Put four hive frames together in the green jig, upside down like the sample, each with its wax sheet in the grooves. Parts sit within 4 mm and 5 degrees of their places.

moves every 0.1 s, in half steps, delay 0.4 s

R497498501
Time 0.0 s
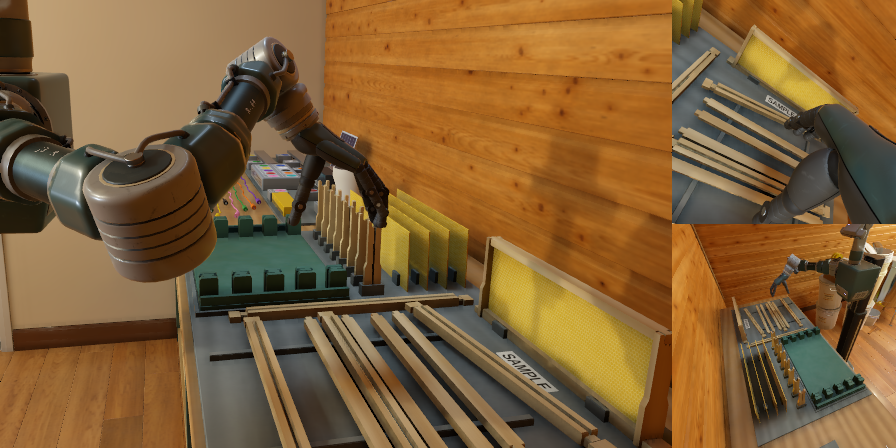C515 R500558468500600500598500519096t515488623i521606624m504606625r487607622l472604602e458537387

hold
Ri501500500r500489501l500498501
Ri502500500m501500500r500458494l502476507
R497500503m502500500r502436467l506446496
Rm502500500r503448447l507438468
Ri501500500r502475456l504461454
Rr501496478l502488462
Rl500501483
Ri500498501r500501495l501500494
R497494501t500506501i500491501m500494500
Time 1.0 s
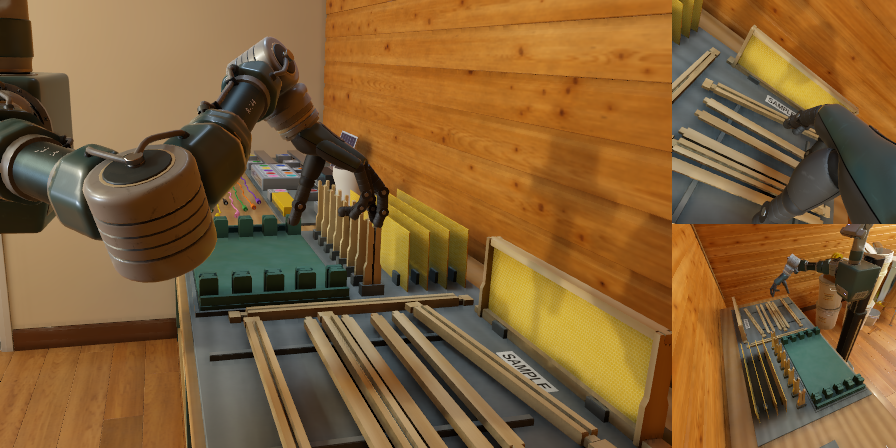C515 R500558468500600500598500518096t515488623i523606624m506606625r489543592l477551599e458537387

R497486501t500511501i500486501m500488500
R498486499t500512501i500488500m500488500
R499496496t500513500i500490499m500488500
R501518490499498502500t500513500i500489500m500488500
R505540485499498504500t500513500i500488500m500488500
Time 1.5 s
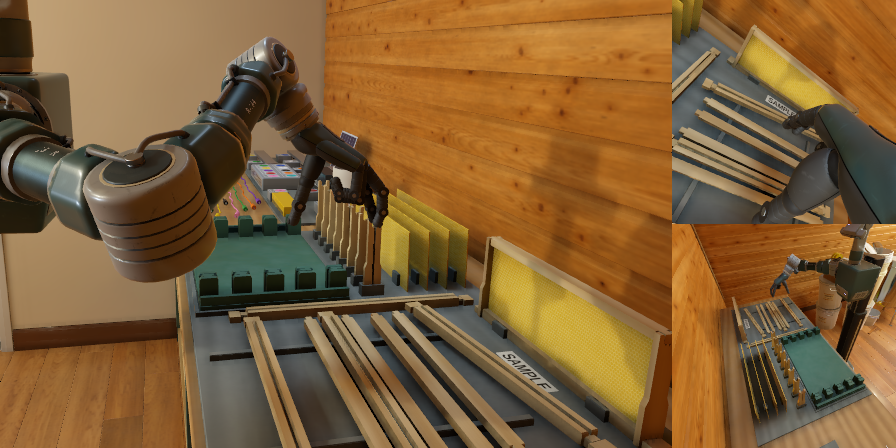C515 R500558468499600500598500519096t515489623i524602625m506605625r490540567l479539560e459537387

R507562477499496504500t500513500i500488500m500488500
R509578471499496504500t500510500i500495500m500489500
R511588466498496506500t500503500i500496500m500495500
R512592464498496506500t500502500m500496500
R512592464498496506500t500503500i500497500r500500499
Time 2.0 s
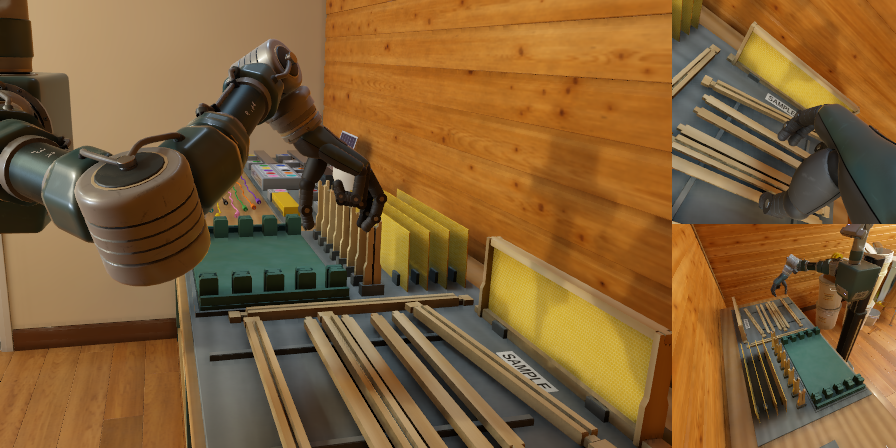C515 R501561466498600500598502519059t515509624i524582625m506585625r490540567l479539560e457538385

R514590464498496506500t501517497i499491499m500491498r500500497l500501498e468516475
R512580468499496504500t500503500i500498500m500498500r500500499l500501500
R508566475499496502500t500498500i500502500m500501500l500500501
R502548486497498501500r500500501
R499532496
